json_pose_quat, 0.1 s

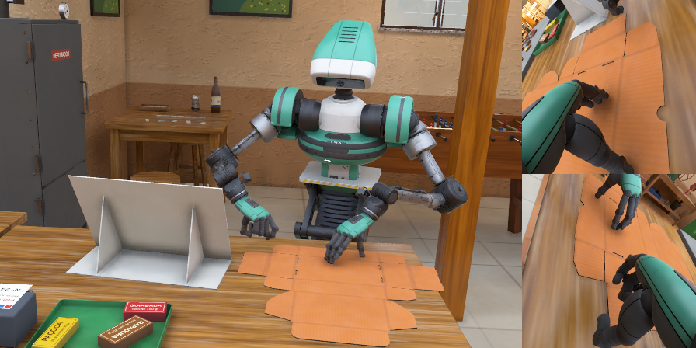R 518 -150 814, 2 6 -100, 17 98 6, 31, tips 16 15 107, 16 78 107, 7 44 74, -10 40 66, -21 39 60. L 488 113 795, 3 -2 -100, -65 76 -4, 96, tips 15 13 123, 21 -106 124, 4 -106 125, -13 -107 122, -28 -104 102. Base. Camera 2072 336 1461, -92 -29 -26, -31 95 4
{"right": {"position": [0.518, -0.150, 0.814], "rotation": [0.008, 0.087, 0.996, 0.030], "gripper": 0.031, "thumb": [0.016, 0.015, 0.107], "index": [0.016, 0.078, 0.107], "middle": [0.007, 0.044, 0.074], "ring": [-0.010, 0.040, 0.066], "little": [-0.021, 0.039, 0.060]}, "left": {"position": [0.488, 0.113, 0.795], "rotation": [0.011, -0.346, 0.938, -0.015], "gripper": 0.096, "thumb": [0.015, 0.013, 0.123], "index": [0.021, -0.106, 0.124], "middle": [0.004, -0.106, 0.125], "ring": [-0.013, -0.107, 0.122], "little": [-0.028, -0.104, 0.102]}, "base": [0.000, 0.000, 0.000]}

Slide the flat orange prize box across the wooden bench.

{"right": {"position": [0.519, -0.150, 0.814], "rotation": [0.007, 0.087, 0.996, 0.030], "index": [0.016, 0.079, 0.108], "ring": [-0.011, 0.040, 0.066]}, "left": {"position": [0.482, 0.114, 0.787], "rotation": [0.008, -0.346, 0.938, -0.011], "thumb": [0.015, 0.012, 0.123], "index": [0.022, -0.106, 0.124], "middle": [0.004, -0.107, 0.125], "little": [-0.028, -0.105, 0.102]}}
